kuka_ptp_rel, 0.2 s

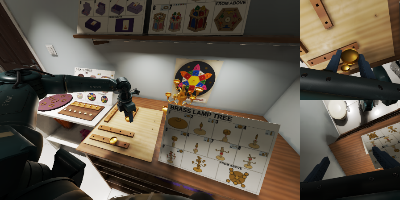R joints 157 70 -126 100 -64 115 -151, 349 -400 416, -1 0 -100, 0 100 0, 110. L joints 104 65 -114 107 -88 77 16, 433 323 139, 1 0 -100, -43 -90 0, 42. Torso joints 410. Base. Head 25 35. Camera 109 37 555, 74 35 -57, 42 -91 0

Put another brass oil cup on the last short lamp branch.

R: PTP_REL {A1 -0.05, A2 0.24, A3 -0.08, A4 0.28, A5 -0.15, A6 -0.14, A7 0.05}
L: PTP_REL {A1 2.92, A2 -6.67, A3 2.17, A4 -2.66, A5 3.80, A6 3.08, A7 2.90}
L: GRIP(32.6)
SET_torso({t1 1.8})
